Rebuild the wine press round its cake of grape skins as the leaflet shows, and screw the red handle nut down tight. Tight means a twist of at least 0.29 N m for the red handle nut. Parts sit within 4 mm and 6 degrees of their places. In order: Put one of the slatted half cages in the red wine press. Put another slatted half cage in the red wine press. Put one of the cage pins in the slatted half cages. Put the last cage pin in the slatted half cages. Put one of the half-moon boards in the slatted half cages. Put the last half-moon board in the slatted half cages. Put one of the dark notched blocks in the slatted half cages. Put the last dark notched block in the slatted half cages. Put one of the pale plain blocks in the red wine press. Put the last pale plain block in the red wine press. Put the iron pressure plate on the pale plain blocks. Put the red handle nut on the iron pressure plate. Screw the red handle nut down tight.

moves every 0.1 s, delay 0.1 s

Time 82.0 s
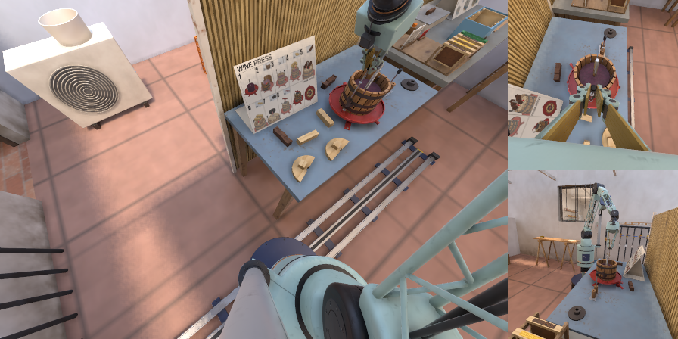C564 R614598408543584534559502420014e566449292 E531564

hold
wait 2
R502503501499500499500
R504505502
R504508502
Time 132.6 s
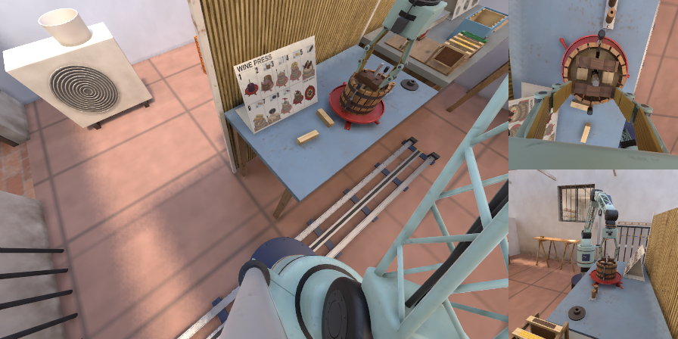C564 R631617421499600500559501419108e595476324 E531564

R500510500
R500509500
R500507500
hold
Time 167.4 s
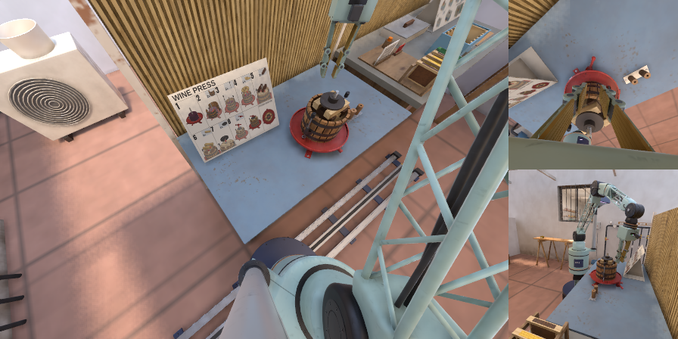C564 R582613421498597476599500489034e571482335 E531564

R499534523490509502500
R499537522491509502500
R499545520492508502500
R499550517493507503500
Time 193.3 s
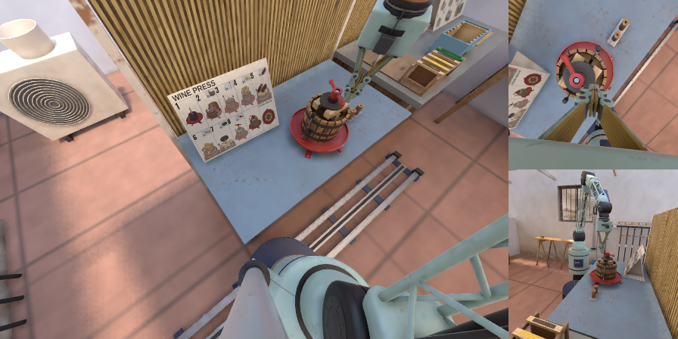C564 R588601375500600501588500452002e569444283 E531564

R488483519499500500540
R482495522499500500540
R485505519499500500529
R491506510500500501500
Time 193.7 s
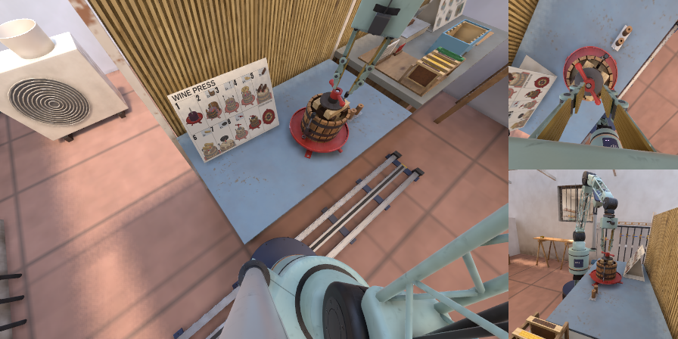C564 R583596382501600500588499453051e567445285 E531564

R496504505
hold
hold
hold
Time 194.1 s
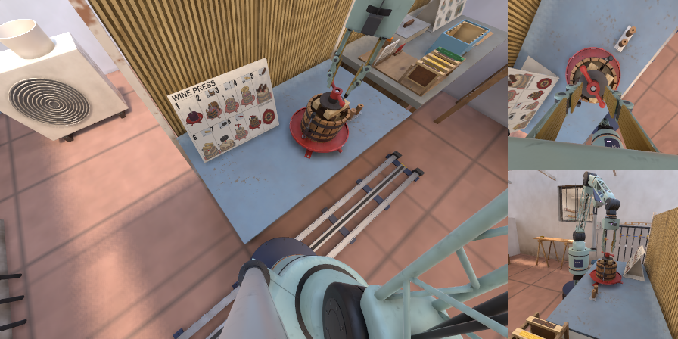C564 R581598384500600500588500453058e566447288 E531564

hold
R500503500500501500500
R500506500
R500510500500501500500
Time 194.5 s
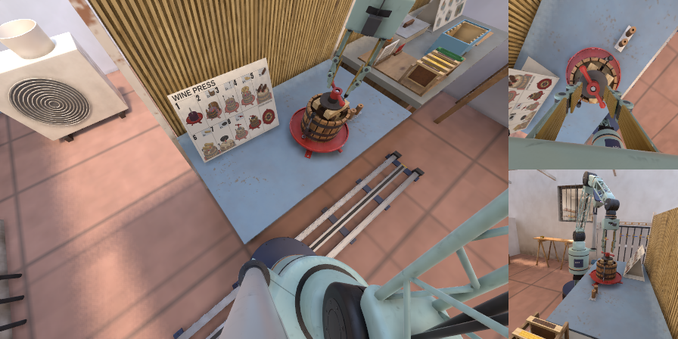C564 R581599384500600500588500452058e566447288 E531564

R500512499500501500500
R500512500500502500500
R500509500
R500506500501503500500
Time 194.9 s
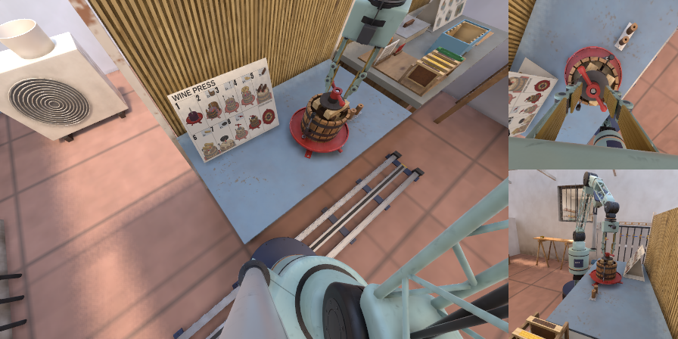C564 R581604384500600499587500450058e567448291 E531564

R500504500501505500500
R500502500500508500500
R500500500500512500500
R500500500500514500500
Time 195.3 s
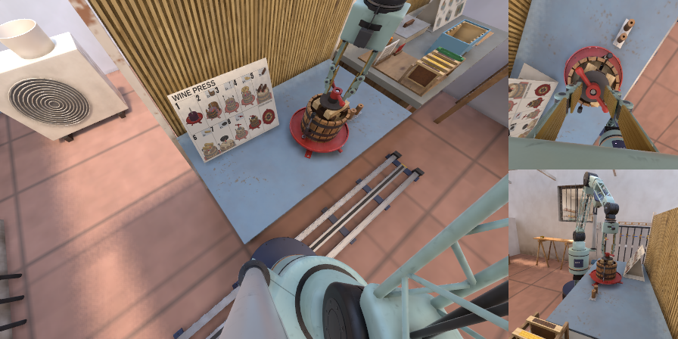C564 R581605384500600500580500440058e567449292 E531564

R500500500500514500500
R500500501500513500500
R500500500500513500500
R500500500500514500500
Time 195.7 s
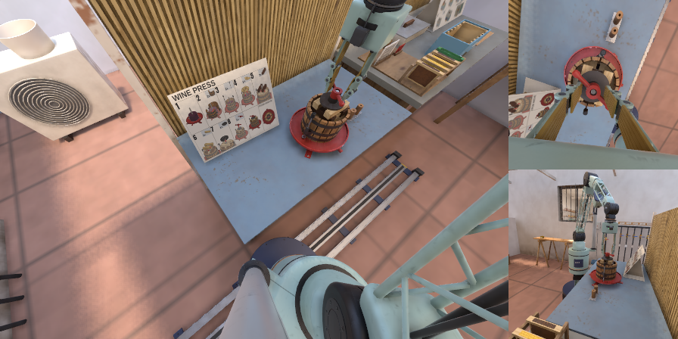C564 R581605384500600500566500425058e567449292 E531564

R500500500500514500500
R500500500500514500500
R500500500500514500500
R500500500500513500500
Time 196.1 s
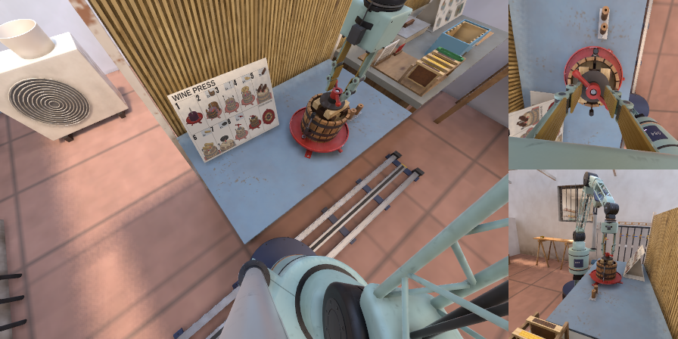C564 R581605384500600500548500412058e567449292 E531564

R500500500500513500500
R500500500500514500500
R500500500500514500500
R500500500500514500500
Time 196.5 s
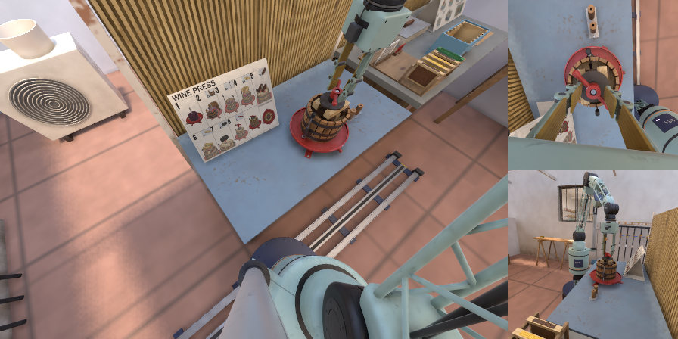C564 R581605384500600500529500404058e567449292 E531564

R500500500500514500500
R500500500500513500500
R500500500500513500500
R500500500500514500500
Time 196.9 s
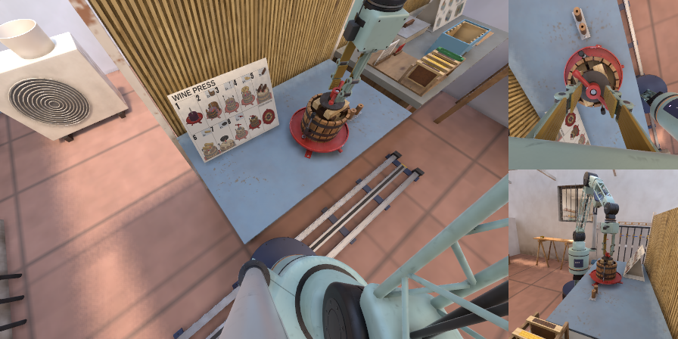C564 R581605384500600500509500400058e567449292 E531564

R500500500500514500500
R500500500500514500500
R500500500500514500500
R499500500500514500500
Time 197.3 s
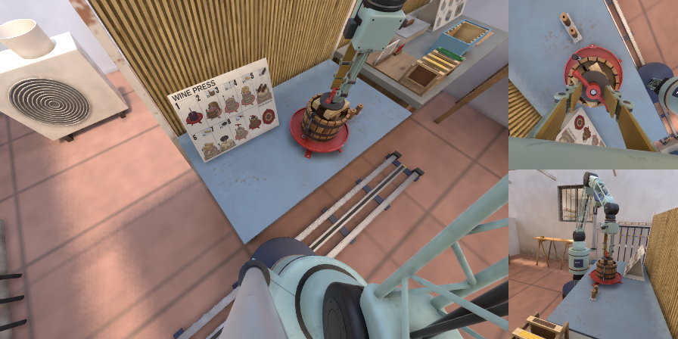C564 R581605384500600500488500401058e567449292 E531564

R499500500500514500500
R500500500500512500500
R500500500500509500500
R500500500500507500500
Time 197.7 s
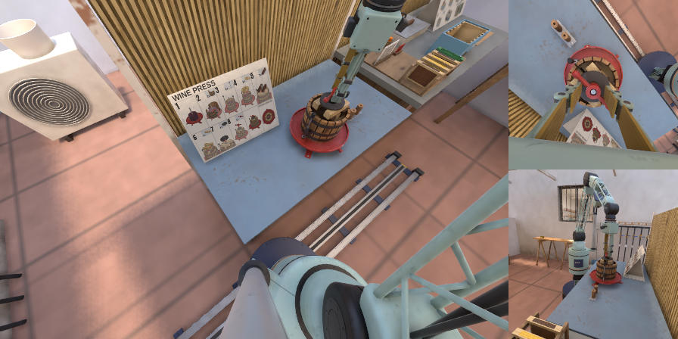C564 R581605384500600500475500403059e567449292 E531564

R500500500500499500500
hold
hold
hold
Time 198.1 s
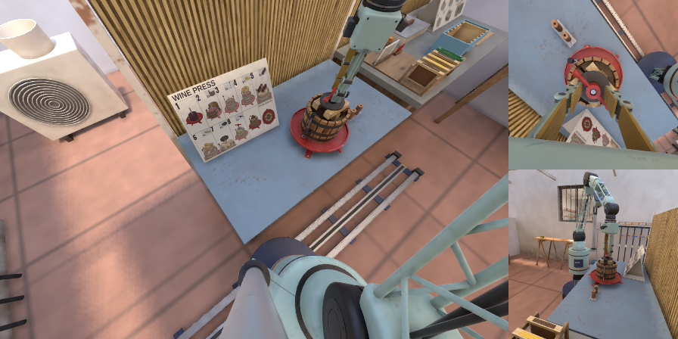C564 R581605384500600500477500403058e567449292 E531564

hold
R500491500500501500527
R500480500
R500462500
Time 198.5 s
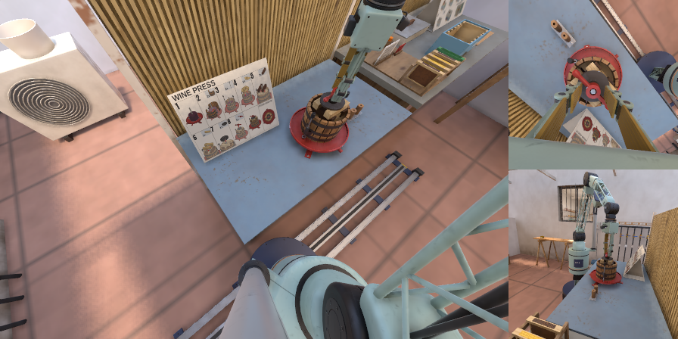C564 R581602384500600500476500403058e567448290 E531564

R500449500
R500452500
R500460501
R500471500
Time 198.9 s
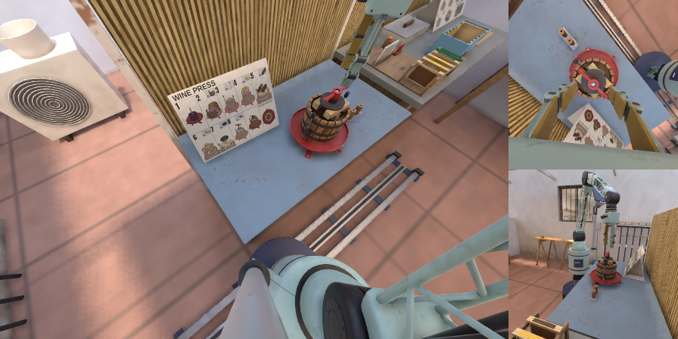C564 R581582384500600501475501403085e565443280 E531564

R500482499
R501493501
hold
R500501500
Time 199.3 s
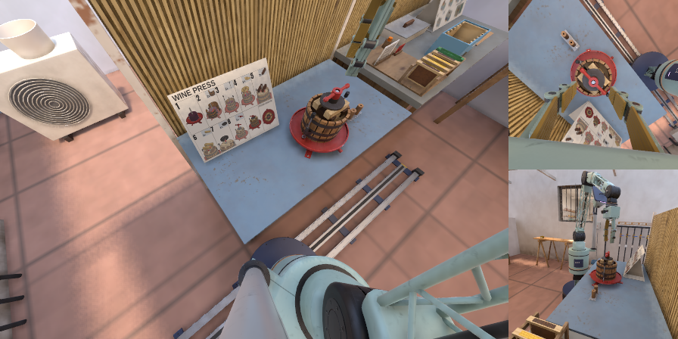C564 R581578384500600500475500403085e565442279 E531564

hold
hold
hold
hold
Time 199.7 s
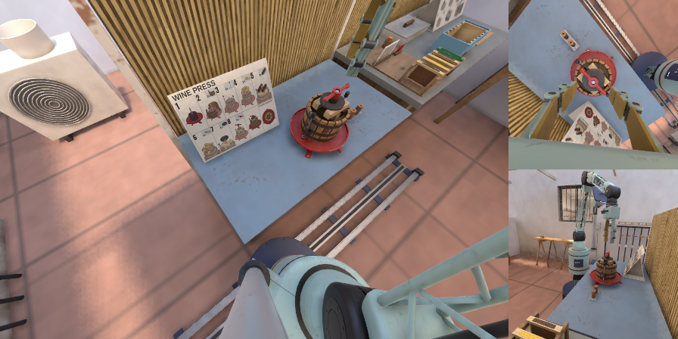C564 R581578384500600500475500403085e565442279 E531564

hold
hold
hold
hold
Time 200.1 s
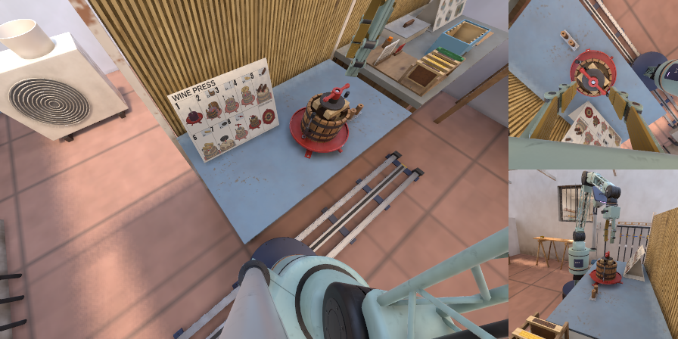C564 R581578384500600500475500403085e565442279 E531564

done
